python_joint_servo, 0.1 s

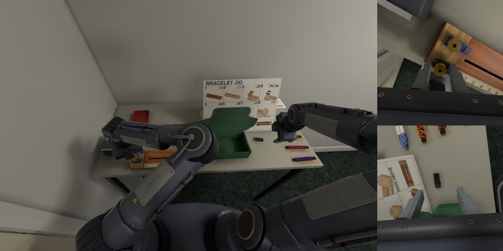R joints 23 6 -1 111 -34 35 -82, 421 -427 158, 32 -18 -93, -92 17 -36, 59. L joints -56 81 -99 121 69 75 137, 376 232 71, 0 0 -100, 38 -92 0, 32. Torso joints 530. Base. Head -3 50. Camera 49 -6 689, 64 -3 -77, -5 -100 0
right.servo_j([0.405, 0.112, -0.009, 1.946, -0.585, 0.616, -1.432])
right.gripper.move(0.059)
left.servo_j([-0.977, 1.411, -1.733, 2.106, 1.207, 1.306, 2.398])
left.gripper.move(0.032)
torso.move(0.530)
base.move(0.000, 0.000, 0.000)
head.move(-0.053, 0.872)

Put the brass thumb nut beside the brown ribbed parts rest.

right.servo_j([0.405, 0.111, -0.008, 1.945, -0.584, 0.618, -1.433])
left.servo_j([-0.982, 1.401, -1.725, 2.106, 1.198, 1.295, 2.294])
